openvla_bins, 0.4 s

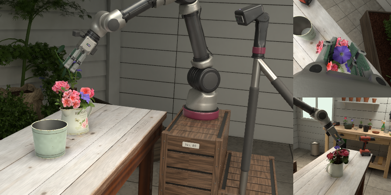R -333 -141 1592, -61 79 -1, -33 -25 91, 40. Camera 563, 4 -97 -24

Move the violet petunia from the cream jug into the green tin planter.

131 108 125 128 139 130 85
